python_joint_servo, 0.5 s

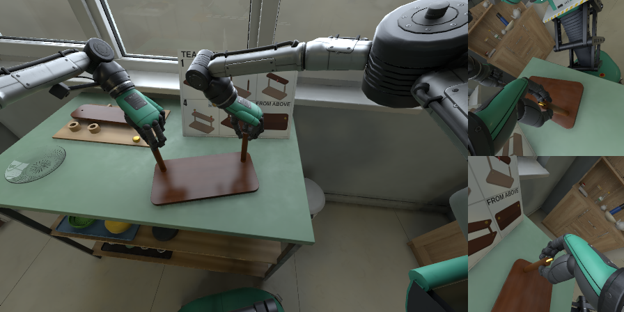R joints 110 18 -113 80 90 -108 156, 525 -139 132, 1 0 -100, -15 -99 0, 11, tips 15 33 124, 25 58 125, 6 59 125, -11 43 56, -22 41 51. L joints 95 28 -91 58 126 -95 -103, 535 125 133, 0 -1 -100, 69 73 -1, 12, tips 15 -34 124, 23 -62 125, 6 -60 125, -10 -42 56, -22 -42 51. Torso joints 243. Base. Head -11 41. Camera 137 -17 493, 65 -15 -75, -20 -98 3
right.servo_j([1.912, 0.310, -1.971, 1.389, 1.573, -1.880, 2.718])
right.gripper.move(0.011)
right.move_thumb(0.015, 0.033, 0.124)
right.move_index(0.025, 0.058, 0.125)
right.move_middle(0.006, 0.059, 0.125)
right.move_ring(-0.011, 0.043, 0.056)
right.move_little(-0.022, 0.041, 0.051)
left.servo_j([1.653, 0.483, -1.596, 1.006, 2.197, -1.659, -1.799])
left.gripper.move(0.012)
left.move_thumb(0.015, -0.034, 0.124)
left.move_index(0.023, -0.062, 0.125)
left.move_middle(0.006, -0.060, 0.125)
left.move_ring(-0.010, -0.042, 0.056)
left.move_little(-0.022, -0.042, 0.051)
torso.move(0.243)
base.move(0.000, 0.000, 0.000)
head.move(-0.200, 0.720)

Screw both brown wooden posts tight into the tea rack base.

right.servo_j([1.918, 0.307, -1.976, 1.388, 1.578, -1.879, 2.718])
right.gripper.move(0.000)
right.move_thumb(0.018, 0.046, 0.120)
right.move_index(0.022, 0.051, 0.123)
right.move_middle(0.006, 0.052, 0.122)
right.move_ring(-0.011, 0.043, 0.055)
right.move_little(-0.021, 0.040, 0.052)
left.servo_j([1.656, 0.488, -1.597, 1.013, 2.194, -1.657, -1.795])
left.gripper.move(0.000)
left.move_thumb(0.015, -0.042, 0.122)
left.move_index(0.023, -0.057, 0.124)
left.move_middle(0.006, -0.058, 0.124)
left.move_ring(-0.010, -0.043, 0.056)
